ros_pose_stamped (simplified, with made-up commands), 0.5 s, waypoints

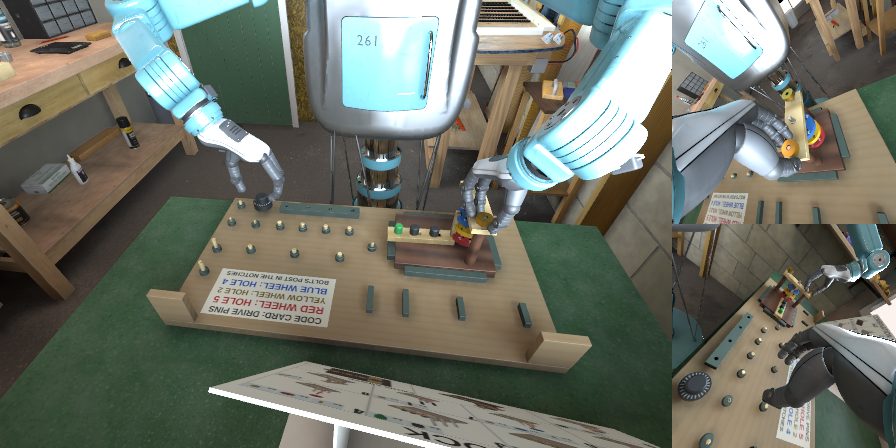R 436 -222 940, 0 0 -100, 18 98 0, 52, tips 15 13 124, 24 80 125, 7 80 125. L 484 176 946, 1 0 -100, 90 43 1, 30, tips 15 -24 124, 24 -69 125, 6 -69 125. Base. Camera 925 5 1306, -74 -12 -66, -14 99 -3
right_pose: {position: {x: 0.4363, y: -0.2224, z: 0.9396}, orientation: {x: 0.089, y: 0.996, z: 0.002, w: 0.001}}
right_gripper: {position: 0.0522}
right_thumb: {thumb_x: 0.0151, thumb_y: 0.0130, thumb_z: 0.1245}
right_index: {index_x: 0.0239, index_y: 0.0801, index_z: 0.1251}
right_middle: {middle_x: 0.0065, middle_y: 0.0803, middle_z: 0.1254}
left_pose: {position: {x: 0.4840, y: 0.1759, z: 0.9463}, orientation: {x: 0.533, y: 0.846, z: 0.003, w: 0.002}}
left_gripper: {position: 0.0298}
left_thumb: {thumb_x: 0.0153, thumb_y: -0.0241, thumb_z: 0.1240}
left_index: {index_x: 0.0242, index_y: -0.0687, index_z: 0.1251}
left_middle: {middle_x: 0.0065, middle_y: -0.0691, middle_z: 0.1253}
base: {forward: 0.0000, left: 0.0000, turn_left: 0.000}

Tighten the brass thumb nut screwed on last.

right_pose: {position: {x: 0.4365, y: -0.2224, z: 0.9397}, orientation: {x: 0.089, y: 0.996, z: 0.002, w: 0.001}}
right_gripper: {position: 0.0523}
right_thumb: {thumb_x: 0.0153, thumb_y: 0.0121, thumb_z: 0.1244}
right_index: {index_x: 0.0239, index_y: 0.0803, index_z: 0.1251}
left_pose: {position: {x: 0.4840, y: 0.1763, z: 0.9462}, orientation: {x: 0.534, y: 0.846, z: 0.003, w: 0.002}}
left_gripper: {position: 0.0128}
left_thumb: {thumb_x: 0.0159, thumb_y: -0.0385, thumb_z: 0.1212}
left_index: {index_x: 0.0229, index_y: -0.0596, index_z: 0.1239}
left_middle: {middle_x: 0.0060, middle_y: -0.0586, middle_z: 0.1233}
base: {forward: -0.0001, left: -0.0002, turn_left: 0.000}
